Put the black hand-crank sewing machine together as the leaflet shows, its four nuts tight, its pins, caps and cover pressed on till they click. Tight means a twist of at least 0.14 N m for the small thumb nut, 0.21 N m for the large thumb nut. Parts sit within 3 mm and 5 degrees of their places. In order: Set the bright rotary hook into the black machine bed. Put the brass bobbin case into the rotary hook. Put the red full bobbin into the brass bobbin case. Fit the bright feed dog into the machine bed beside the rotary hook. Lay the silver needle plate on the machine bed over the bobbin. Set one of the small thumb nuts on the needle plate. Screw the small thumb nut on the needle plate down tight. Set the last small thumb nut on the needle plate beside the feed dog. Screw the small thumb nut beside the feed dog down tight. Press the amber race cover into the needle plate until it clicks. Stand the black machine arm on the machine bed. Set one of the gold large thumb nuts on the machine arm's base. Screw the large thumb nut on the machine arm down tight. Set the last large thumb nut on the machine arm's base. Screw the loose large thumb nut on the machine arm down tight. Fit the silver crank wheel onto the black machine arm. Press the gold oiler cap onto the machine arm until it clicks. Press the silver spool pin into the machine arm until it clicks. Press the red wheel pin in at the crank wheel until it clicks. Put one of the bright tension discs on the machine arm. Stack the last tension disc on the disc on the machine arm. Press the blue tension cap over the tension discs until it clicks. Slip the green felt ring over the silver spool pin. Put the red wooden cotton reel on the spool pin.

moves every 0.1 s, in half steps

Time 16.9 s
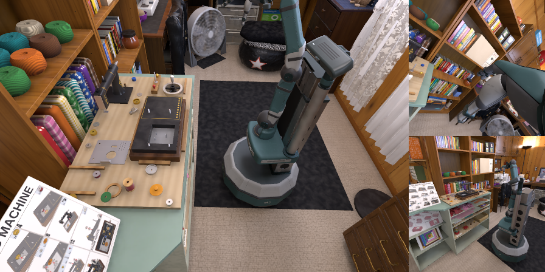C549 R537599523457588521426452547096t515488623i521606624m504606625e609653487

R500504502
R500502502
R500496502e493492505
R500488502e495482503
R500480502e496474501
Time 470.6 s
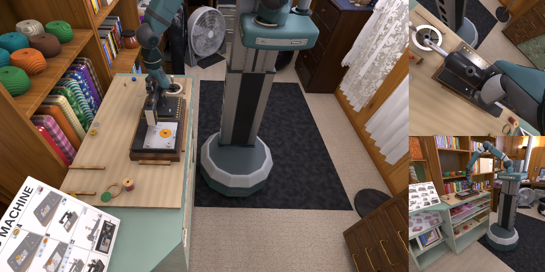C549 R450640432439579507579561489000t515541619i521559623m503552622e513520460

Rt500468504i500535501m500527503
Ri500519500m501521501
Ri500503501m503511501
Rt500497501i500496501m502506500
hold
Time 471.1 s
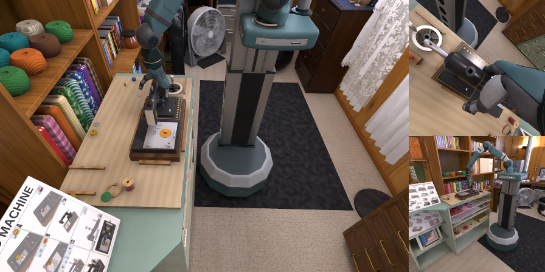C549 R450640432440579507579561490065t515507624i521589625m503586625e513520460

Rm501501500
hold
hold
R506494502
R512484502500498500500
R520464499500496500500
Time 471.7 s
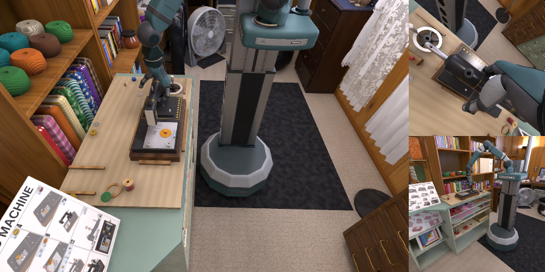C549 R451638432440579507579561490066t515507625i521587626m504587626e514519461

R526444499500496500500
R526422499500496500500
R520406497
R510392498
R502390500500504500500
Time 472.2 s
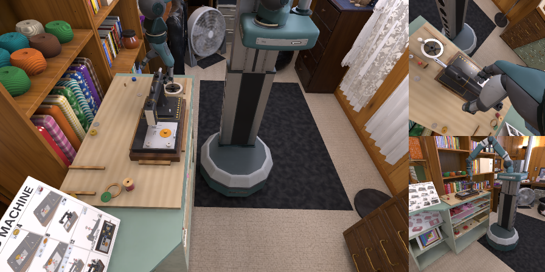C549 R456615431439579505579561492066t515507625i521587626m504587626e525507466

R492410500498514502500
R484438498496528504500
R480470499496536504500
R478492497494536506500
R478510499494536506500
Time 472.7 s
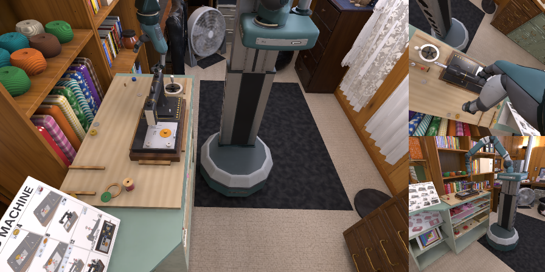C549 R452603431439577518571563470066t515507625i521587626m504587626e528503469

R478516499492536506500
R478520499492536506500
R480524499492536506500
R480526499492536506500
R478526499492536506500
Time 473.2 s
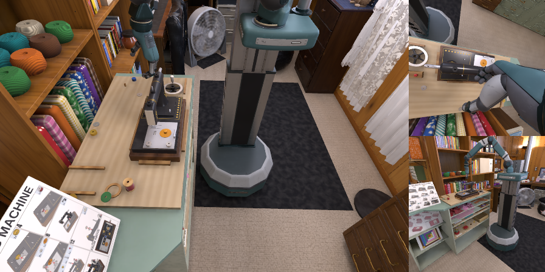C549 R446609431444576533554563444066t515507625i521587626m504587626e524507467

R478526501492534504500
R480524499490534504500
R480524499490536506500
R480524499490536504500
R480526501490534504500
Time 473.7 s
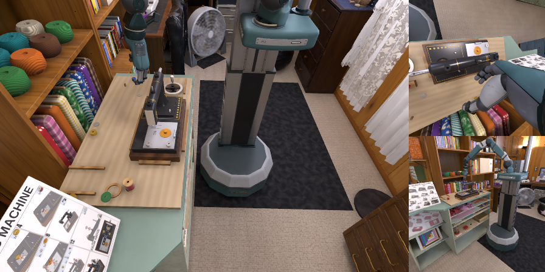C549 R440615432454578543530559425066t515507625i521587626m504587626e519511466

R478524501488534504500
R480526501488536504500
R480524499488536504500
R480524499488534504500
R478522501488534504500
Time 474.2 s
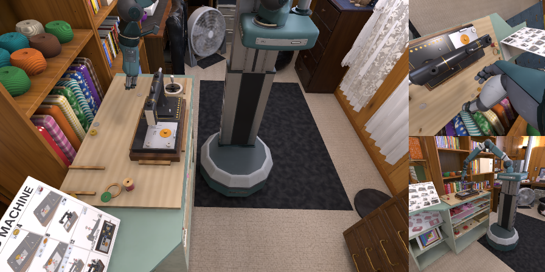C549 R434621432466581548502551414066t515507625i521587626m504587626e514515466

R478524503486534504500
R478524503486534504500
R480524501486534502500
R480524501486534502500
R480524501486534502500
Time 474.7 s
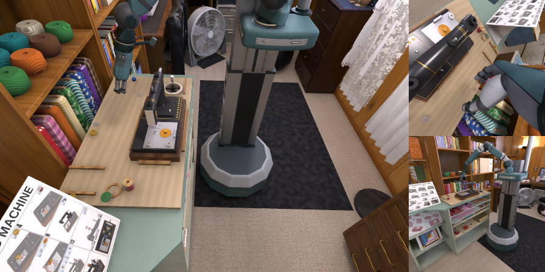C549 R429628432479586546473540412066t515507625i521587626m504587626e510520466

R480524503486532504500
R478522503484532504500
R480524503484534502500
R480524503484534502500
R480524503484532502500
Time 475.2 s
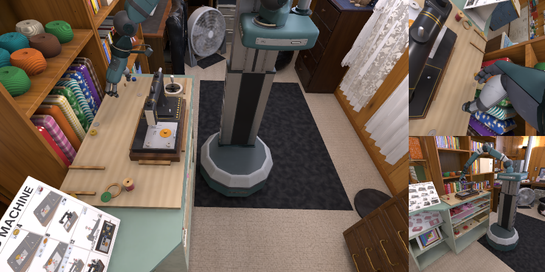C549 R423634432491592538447528420066t515507625i521587626m504587626e506525466

R478524503482532503500
R480524503482532503500
R480524505482532503500
R480524505482532503500
R480524505482532503500
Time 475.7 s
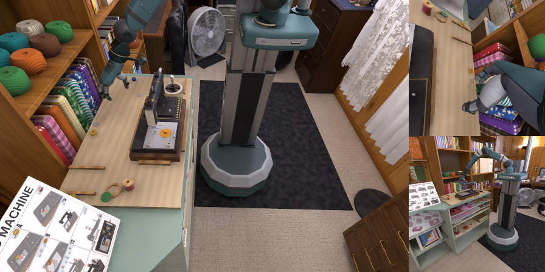C549 R418640433498596526427517434066t515507625i521587626m504587626e502530467

R480524505480532503500
R480524505480532503500
R480524505480530503500
R480524505480530503500
R480526505480530503500
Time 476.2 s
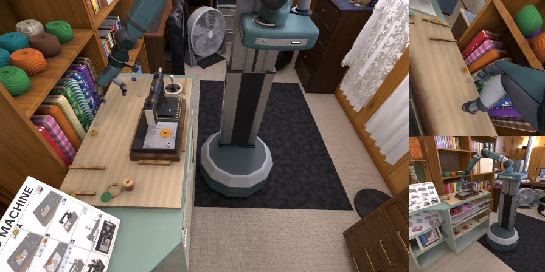C549 R412646433502600509411505455066t515507625i521587626m504587626e499535468

R480526505478530503500
R480526505478530503500
R482526505478530501500
R482526505478530501500
R480524505476530503500
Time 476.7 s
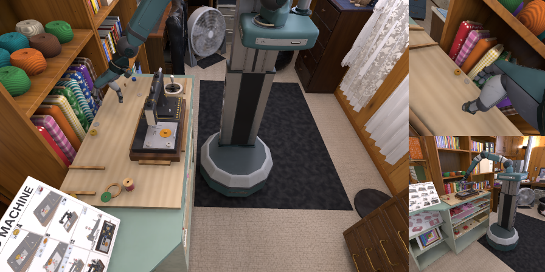C549 R406653433500599486401498484066t515507625i521587626m504587626e495542470

R480526507476528503500
R482526507478526503500
R484522504480524501500
R490516504486518500500
hold
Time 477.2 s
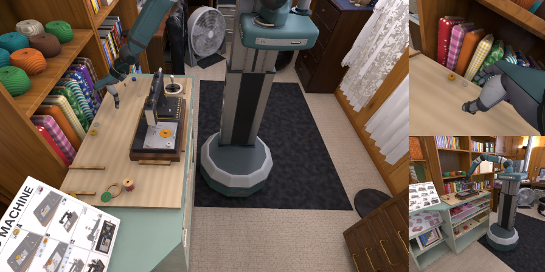C549 R402658434495595471400497505066t515507625i521587626m504587626e493548470

R502502500498502502500
R502500500
hold
R500504500498502500500
R496510502492508500500
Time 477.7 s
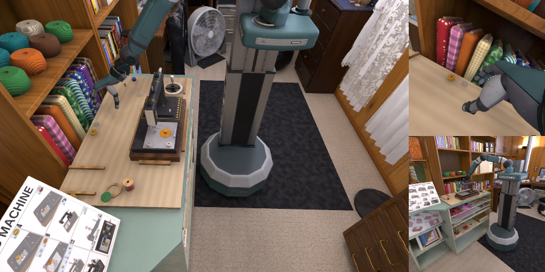C549 R401659433494595469400496506066t515507625i521587626m504587626e493549471

R496510502492508500500
hold
R500500500
hold
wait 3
R500502500
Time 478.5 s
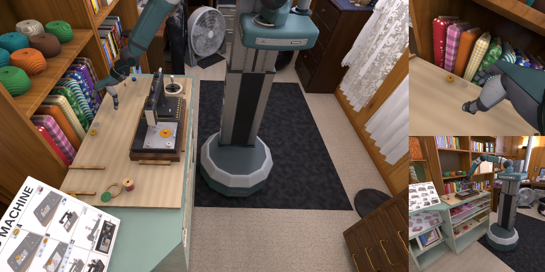C549 R400659434493594467401496509066t515507625i521587626m504587626e492550471

R500502498
hold
R502502500
hold
B501500500
B506500500
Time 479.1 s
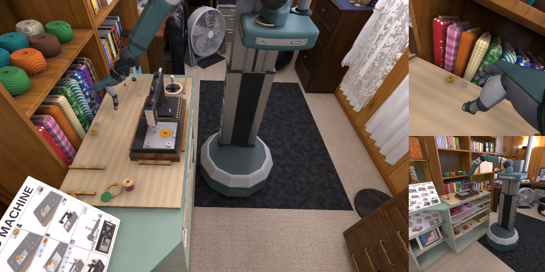C549 R400660433493594467401496509066t515507625i521587626m504587626e492551471

B515500500
B526500500
B536500500
B546500500
B554500500
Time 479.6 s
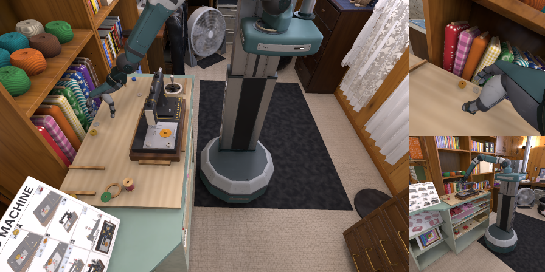C549 R400660419493594467400496509066t515507625i521587626m504587626e492551456

B560500500
B565500500
B569500500
B571500500
B572500500
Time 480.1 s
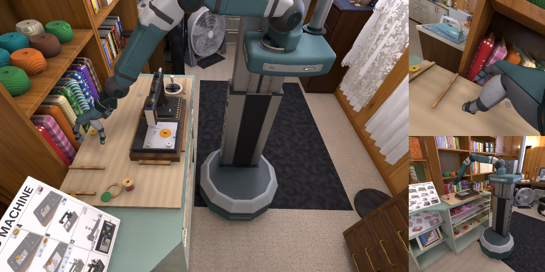C549 R399661387493594467401496509066t515507625i521587626m504587626e491550422

B570500500
R497492534496500500500 B565500500
R495498522 B560500500
B555500500
B548500500
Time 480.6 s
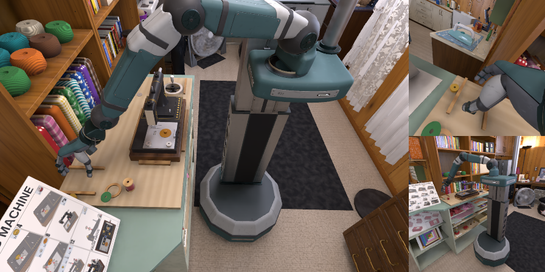C549 R399660349493594467401496510066t515507625i521587626m504587626e490549389

B538500500
B528500499
B517500500
hold
hold
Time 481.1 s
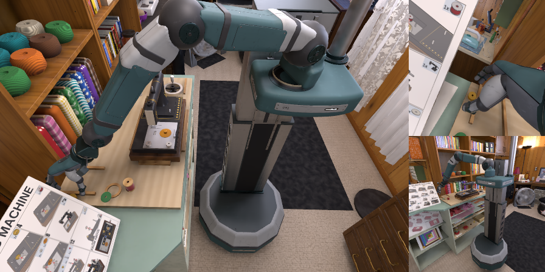C549 R398660336493594467401496510066t515507625i521587626m504587626e490549376

hold
hold
hold
hold
R496500518t500498500i499503500m500495498
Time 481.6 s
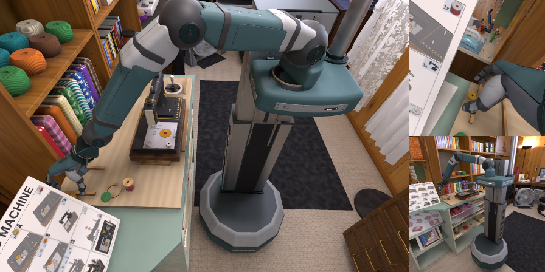C549 R398660336493594467401496510066t515507625i521587626m504587626e490549376

Rt500492500i497509500m500478490
Rt500486499i495515499m501463472
Rt500484498i495514498m501463459
Rt501488498i497509498m503478460
Rm502492476
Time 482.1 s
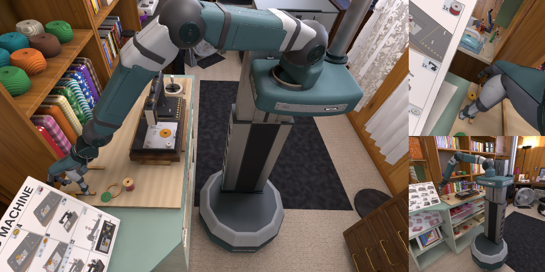C549 R398660336493594467401496510069t515491623i516604624m506545586e490549376

Rt500497500
Rm500499496
Rm500500498
R494504518t500511502i500490502
R489514518498500500500t500514502i500483499
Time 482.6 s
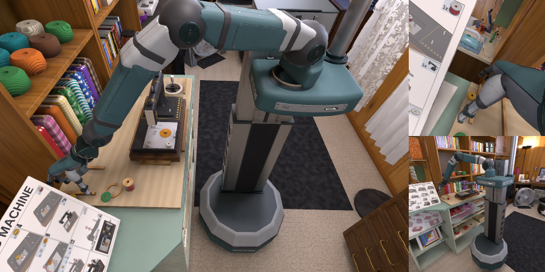C549 R398660336493594467401496510070t515489623i516604624m506544574e490549376

R481528521t500514501i499484497
R473542523498502500500t500509500i499488490
R469548523i500488484
R471548523496502500500i501489487
R477544523496502500500t500499497i502492492
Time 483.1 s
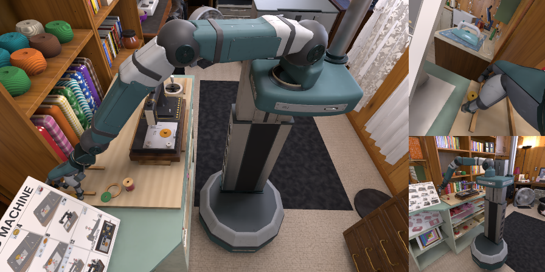C549 R392670337492594467401496512041t515504625i516578610m506544574e487562376

R485536520t501504494i501498497
R490526518t501510486i500498499
R494514518t501512484
Rt500510486i500499500
Rt499503499i500497499
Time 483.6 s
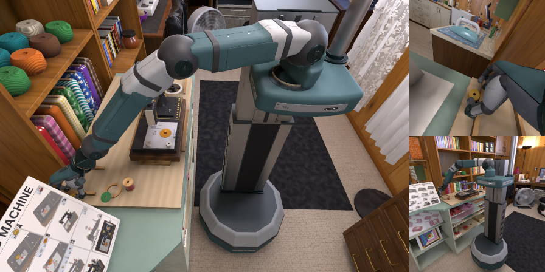C549 R390675338492594467401496513029t517515611i516574607m506544574e487569376

Rt499506503i501491497m500500498
Rt500503498i500498500m500500499
Rt501509494i501495499m500500498
Rt501513492i501493498m500500497
Rt500498499i499505501m500500501
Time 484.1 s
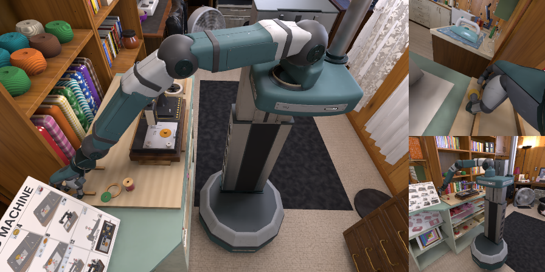C549 R390675338492594467401496513017t516524606i517568606m506544573e487569376

Ri499507502
hold
hold
R504510516
R510518516
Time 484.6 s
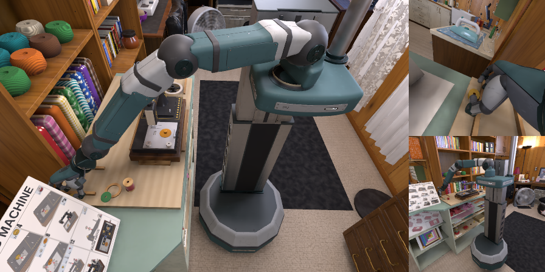C549 R391676338492594466401496513023t516520607i517574608m506544574e487569376

R508524516
R502522516
R498516516
hold
hold
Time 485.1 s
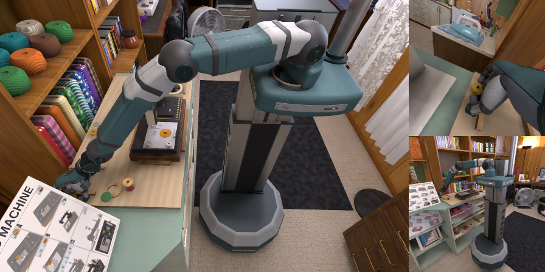C549 R392680338492594466401496513023t516520606i517574608m506544574e487572376

hold
Rt501505500i501495500
hold
hold
Rt500503500i500495500
Ri500495500
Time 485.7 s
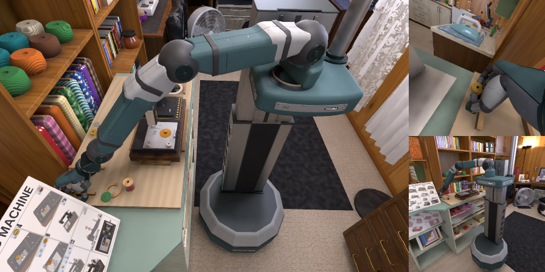C549 R392680338492594466401496513016t517525607i518568608m506544574e487572376

Rt499497500i500495500
Rt500499499i500499499
Rt501504498i501496498m500500498
Rt501510497i502492496m500500497
Rt501510497i502491496
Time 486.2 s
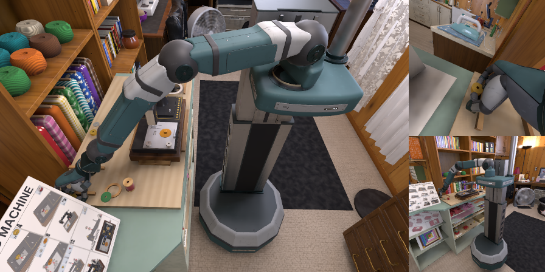C549 R392680338492594466401496513014t517526606i518565607m506544573e487572376

Rt501511497i502489496m500500497
Rm500500497
Rt500507498i501491497m500500497
Rt499504498i500494498m500500497
Rm500500497
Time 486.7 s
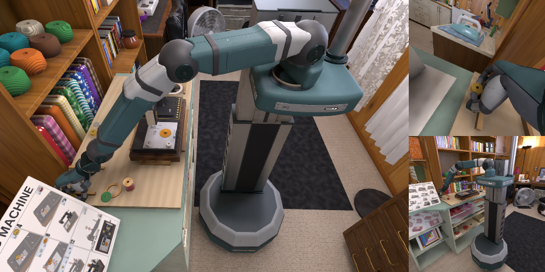C549 R392680338492594466401496513013t518527607i518565608m506544568e487572376

R496496516m500500497
R498490518m500500497
R499484520500500496500
R499486522500500494500i501494497m500501498
R501488524502500490500
